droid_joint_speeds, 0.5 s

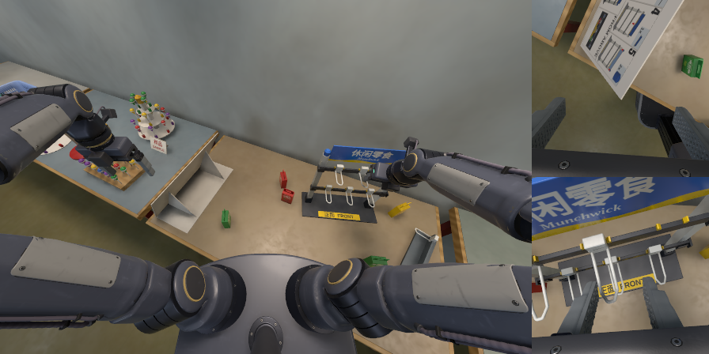R joints 44 -5 21 122 -18 29 1, 390 -375 330, 45 -9 -89, -26 -96 -3, 45. L joints 18 3 -2 93 -19 77 -17, 370 412 401, 0 0 -100, 0 -100 0, 110. Torso joints 567. Base. Head 0 54. Camera 44 1 831, 58 0 -81, 0 -100 0

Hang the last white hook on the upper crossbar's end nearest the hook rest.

[0.29, 0.08, -0.11, -0.22, -0.17, 0.38, 0.96, 0.59, 0.00, 0.00, 0.00, 0.00, 0.00, 0.00, 0.00, 0.00, 0.000, 0.000, 0.000, 0.000, 0.00, 0.00]
